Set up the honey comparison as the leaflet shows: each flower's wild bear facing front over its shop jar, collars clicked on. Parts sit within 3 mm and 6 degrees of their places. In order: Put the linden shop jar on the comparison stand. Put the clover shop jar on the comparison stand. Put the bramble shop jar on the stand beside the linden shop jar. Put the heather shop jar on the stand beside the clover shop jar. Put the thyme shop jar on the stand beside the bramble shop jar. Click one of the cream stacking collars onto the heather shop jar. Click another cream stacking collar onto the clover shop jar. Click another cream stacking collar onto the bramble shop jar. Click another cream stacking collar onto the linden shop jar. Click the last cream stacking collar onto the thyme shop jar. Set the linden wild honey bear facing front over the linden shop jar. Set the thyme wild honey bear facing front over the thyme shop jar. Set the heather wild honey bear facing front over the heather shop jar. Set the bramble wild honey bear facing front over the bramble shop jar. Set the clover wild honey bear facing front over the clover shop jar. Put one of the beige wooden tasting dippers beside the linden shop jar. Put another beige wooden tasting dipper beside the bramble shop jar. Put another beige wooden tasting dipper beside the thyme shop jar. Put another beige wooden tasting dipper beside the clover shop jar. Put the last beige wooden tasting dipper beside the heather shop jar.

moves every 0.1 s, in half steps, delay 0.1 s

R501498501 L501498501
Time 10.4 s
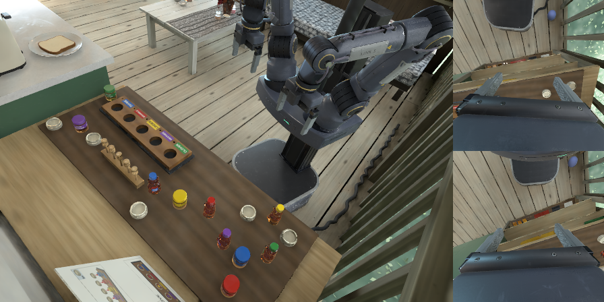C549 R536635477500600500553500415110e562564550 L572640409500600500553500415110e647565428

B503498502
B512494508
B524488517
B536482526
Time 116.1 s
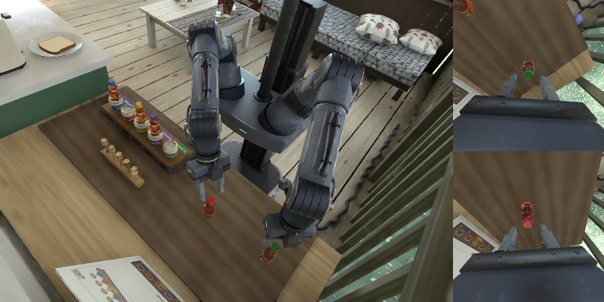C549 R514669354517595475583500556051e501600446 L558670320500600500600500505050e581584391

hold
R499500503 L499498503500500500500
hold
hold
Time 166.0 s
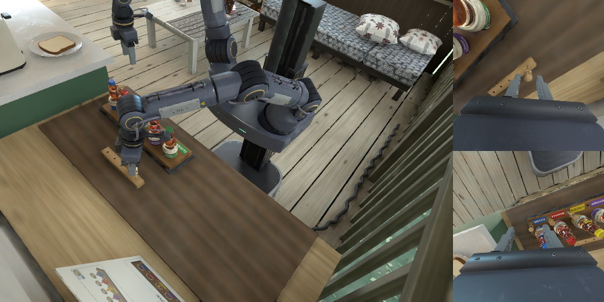C549 R430648481500600500556500417060e491565525 L453677377489599499507500400034e532605405

L503508501
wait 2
L503498501500500500479
L503500501
hold
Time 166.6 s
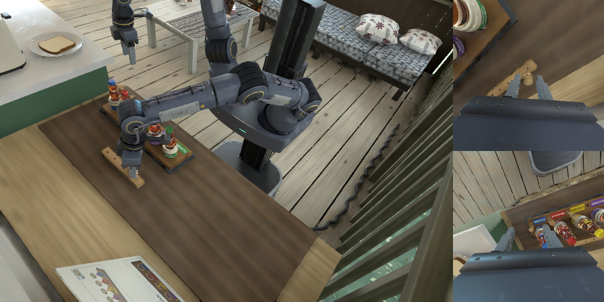C549 R430648482500600500556500417060e491565525 L453680377489599499507500400034e531606405

hold
hold
hold
hold
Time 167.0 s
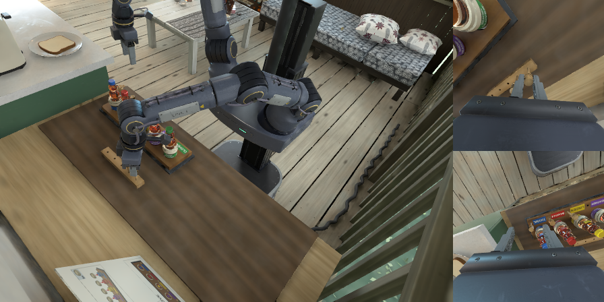C549 R430648482500600500556500417060e491565525 L453680377490599499507500400018e531606405

L503498501500500500493
L503498501500500500504
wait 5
L503480501
L503458501
L505426504
L510408513500496500500
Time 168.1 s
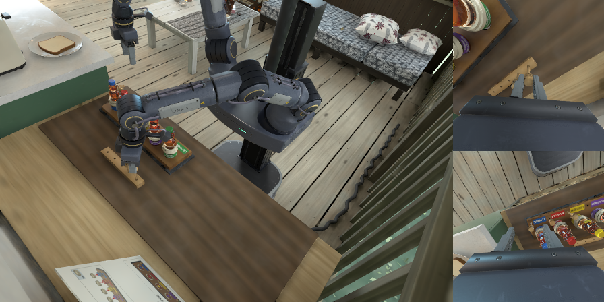C549 R430648482500600500556500417060e491565525 L453675377489599499507500400018e532605405

L522394531500490500500
L533396550500482500500
L542394561500478500500
L546394568502476499500
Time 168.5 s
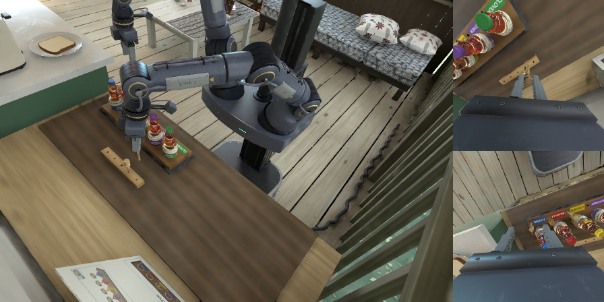C549 R430648482500600500556500417060e491565525 L457654385489599498516499401018e537594410

L546398568502476499500
L545406571502474499500
L544438569500474500500
L546478568499476498500
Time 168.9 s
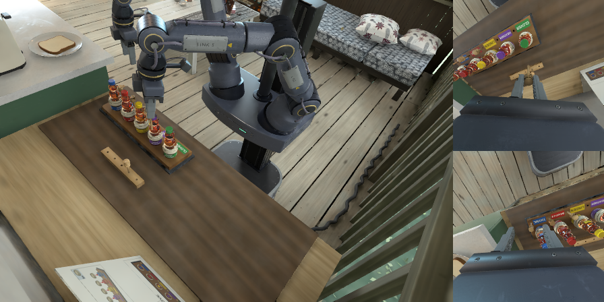C549 R430648482500600500556500417060e491565525 L466634399490599496533500406018e547580418

L545524567501476497500
L543556568502476499500
L540580562500478500500
L536592556500480500500
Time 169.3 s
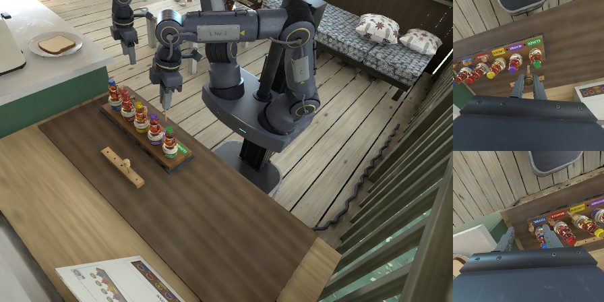C549 R430648482500600500556500417060e491565525 L473638411491599495547500412018e556572424

L524594535500488500500
L513594515501494502500
L507588505
L505578502
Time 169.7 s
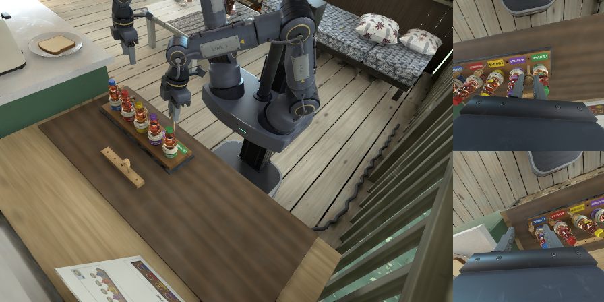C549 R430647482500600500556500417060e491565525 L478658419492599494556499417018e556572426

L503558501
L502530499500500500500
L503512501
hold
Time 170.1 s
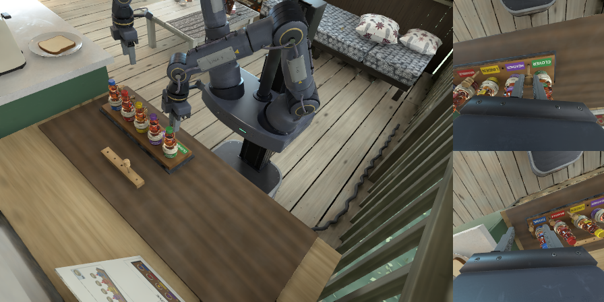C549 R430648482500600500556500417060e491565525 L479671419492599494556500417018e552574426

hold
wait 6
L502500499
L499500498
L499502498
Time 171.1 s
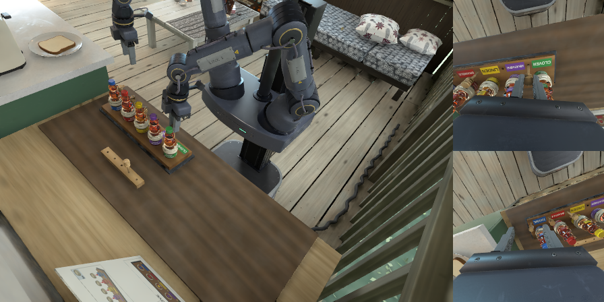C549 R430648482500600500556500417060e491565525 L478671419492599494556500417018e552574426

L502504499
L503506501
L503508501
L503510501
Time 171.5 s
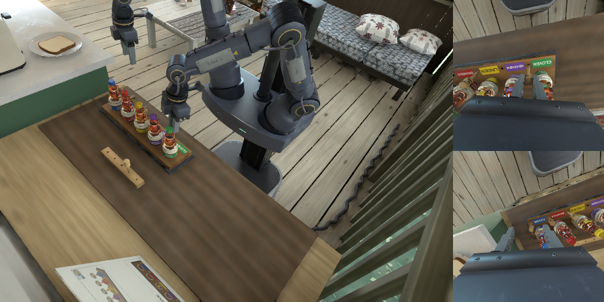C549 R430648482500600500556500417060e491565525 L478672419492599494556500417018e551575426

L503510501
L503510501498500501500
L503510501
L503510501
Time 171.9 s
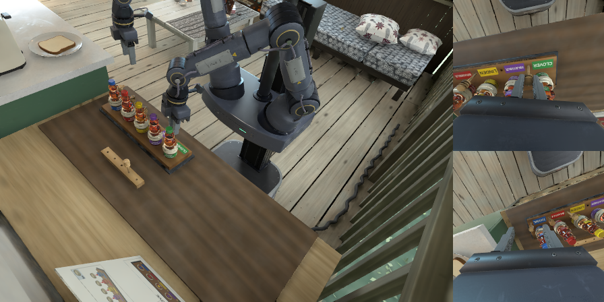C549 R430648482500600500556500417060e491565525 L478675419492599493556499417018e550575426

L503510501499500503500
L504510500
L504506500498500501500
L502502499498500501513
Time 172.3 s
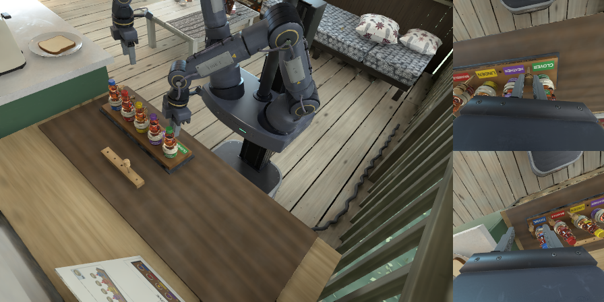C549 R430648482500600500556500417060e491565525 L478677419491599493556499417018e550575426

hold
L503500501
hold
hold
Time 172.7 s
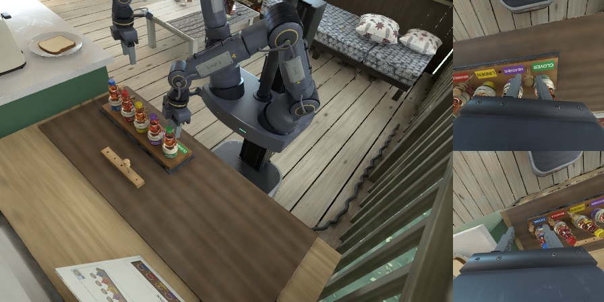C549 R430648482500600500556500417060e491565525 L478677419490599492556499417031e549575426

hold
hold
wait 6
L502480499
L502458499500500500503
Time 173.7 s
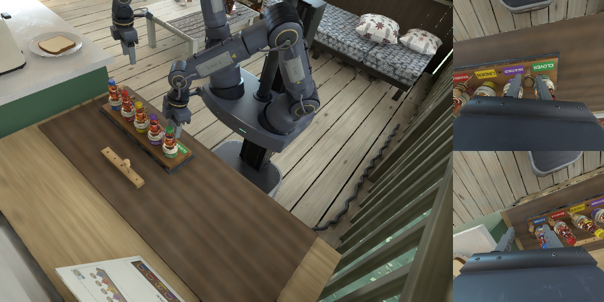C549 R430648482500600500556500417060e491565525 L478677419490599492556499417031e549575426

L501428502
L503410501
L498402497
L490416487
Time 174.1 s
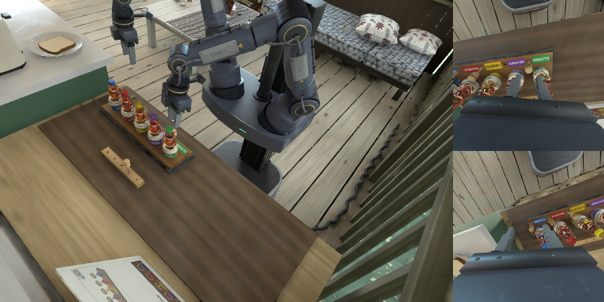C549 R430648482500600500556500417060e491565525 L478662419490599492556499417033e555572427

L472448467498500501500
L453478446497500504500
L439496433497500504500
L434500427498500505500
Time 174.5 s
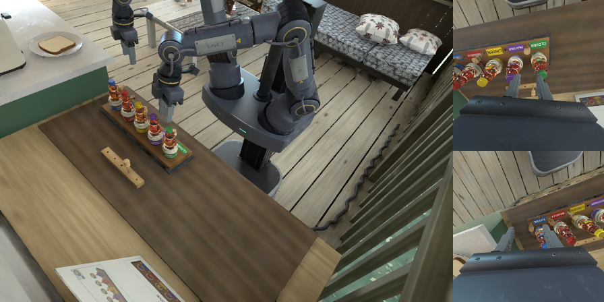C549 R430648482500600500556500417060e491565525 L471653411489599491556499417034e554573426

L433504425498500505500
L432512424497500506500
R503498501 L432538424497500506500
L433562425496500505500
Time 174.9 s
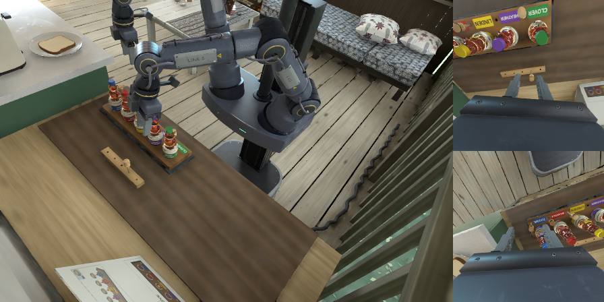C549 R430648482500600500556500417060e491565525 L458654398486599491556500417034e542583420

L444580437496500505500
L458578455
L478556473
L491532489499500503500
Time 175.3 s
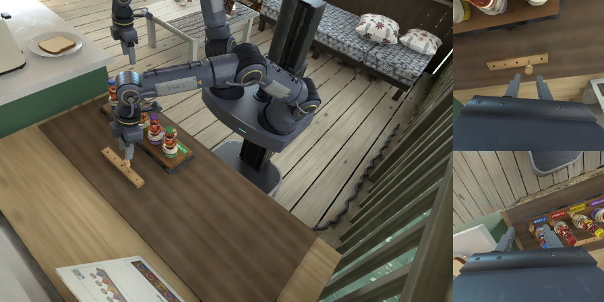C549 R430648482500600500556500417060e491565525 L445670384484598489556499417034e530599415

L502510499
hold
hold
hold
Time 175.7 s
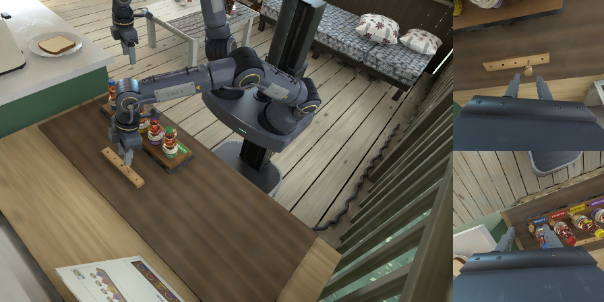C549 R430647482500600500556500417060e491565525 L445673383483598488556500417034e529601414

L504512503
L505526504
L505532502
L503528501
L503518501
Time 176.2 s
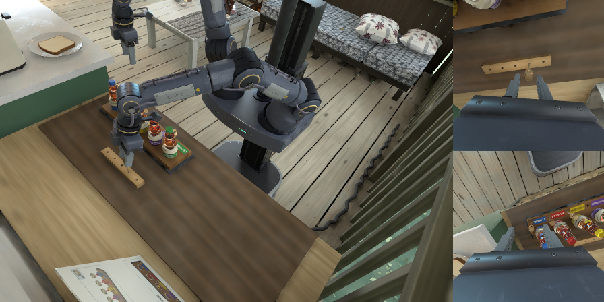C549 R430648482500600500556500417060e491565525 L445677384483598488556500417034e528602414

L503508501
hold
hold
L503498501500500500479
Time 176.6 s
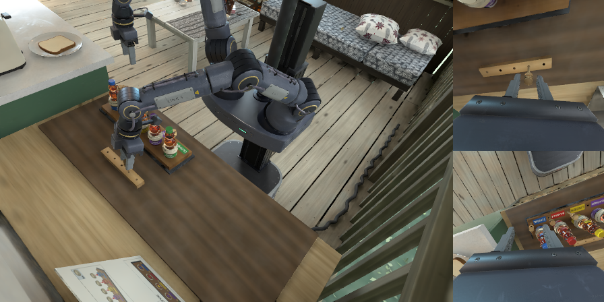C549 R430648482500600500556500417060e491565525 L445680384483598488556500417034e528603413

hold
L503500501
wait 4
L503498501500500500493
L503498501500500500504
hold
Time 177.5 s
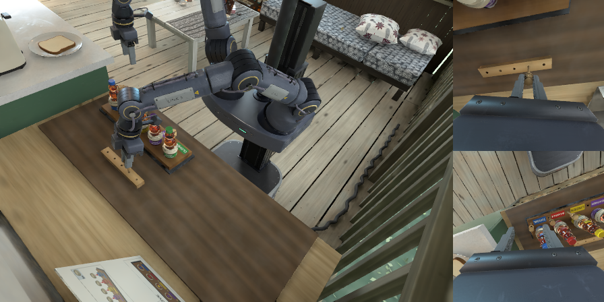C549 R430648482500600500556500417060e491565525 L445680384483598488556500417018e528603413

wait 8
L503480501
L503458501
L504426507
L508408518
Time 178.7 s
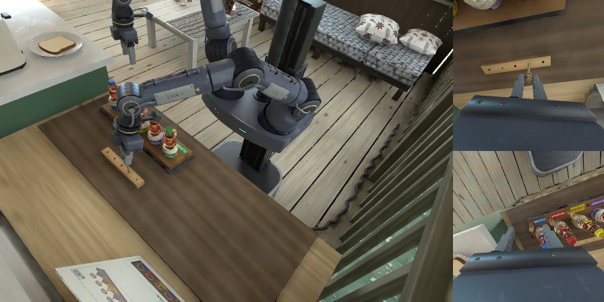C549 R430648482500600500556500417060e491565525 L445675384483598488556500417018e528602414

L519394546
L531392575
L540394595
L541396601
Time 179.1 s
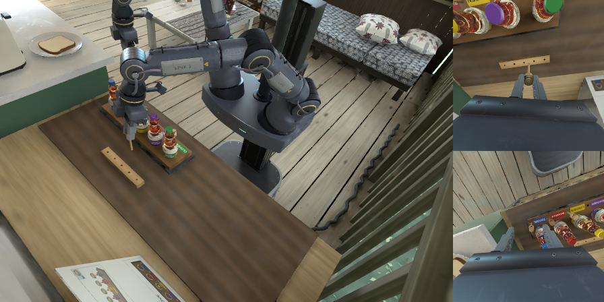C549 R430648482500600500556500417060e491565525 L448656393483598488556500417018e534591419

L543398604
L542408603
L541440605
L540480599
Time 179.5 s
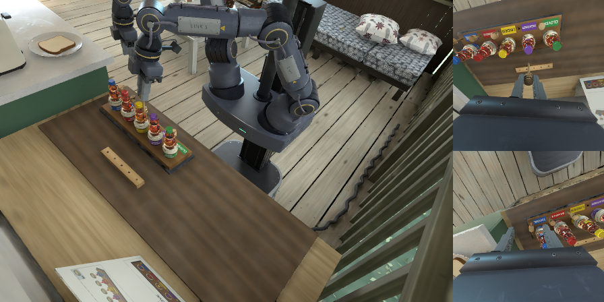C549 R430647482500600500556500417060e491565525 L457634416483598488556500417018e545578430

L532524581
L524556560
L514580533
L508590514
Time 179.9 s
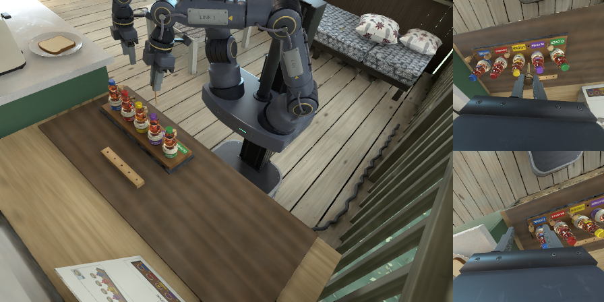C549 R430648482500600500556500417060e491565525 L463640432483598488556499417018e550572436

L504596500
L503594498
L504588500
L503580501
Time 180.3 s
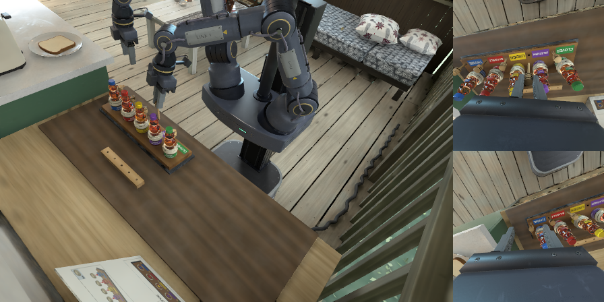C549 R430648482500600500556500417060e491565525 L463660432484598488556500417018e547574436

L503558501
L502530499
L503510501
hold
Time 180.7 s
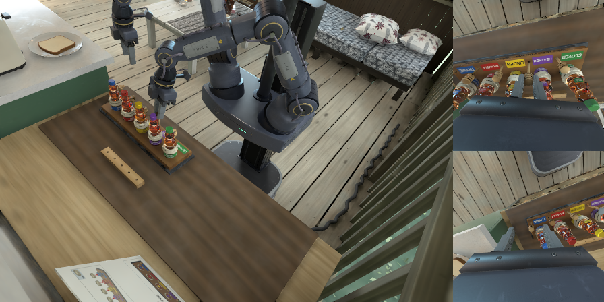C549 R430648482500600500556500417060e491565525 L463671432483598488556500417018e543577436

hold
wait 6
L502500499
L502504499
L502508499
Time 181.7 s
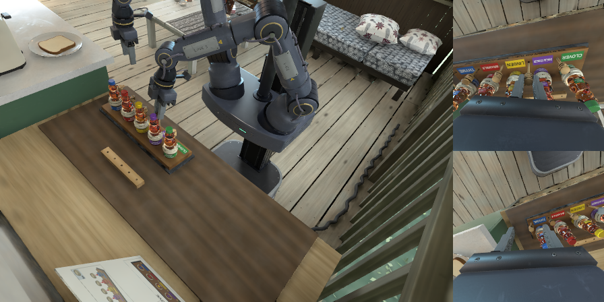C549 R430648482500600500556500417060e491565525 L463671432483598488556500417018e543577436

L504510500
L504510500
L503510501
L503510501499500503500
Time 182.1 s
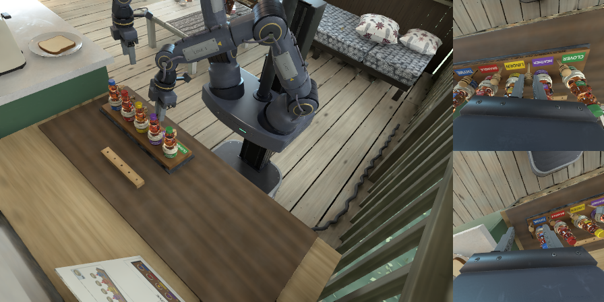C549 R430648482500600500556500417060e491565525 L463673432483598488556500417018e542578436

L503512501
L503510501499500503500
L504510500499500503500
L504510500
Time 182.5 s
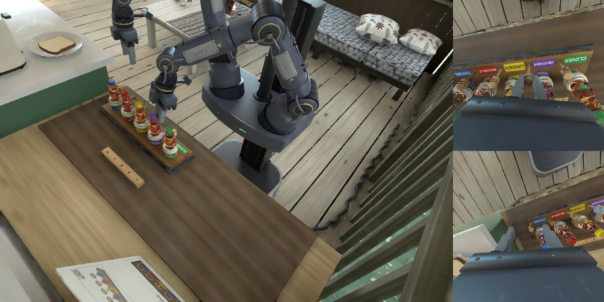C549 R430648482500600500556500417060e491565525 L463676432482598488556500417018e542578436

L503506501
L503502501500500500513
L503500501
hold
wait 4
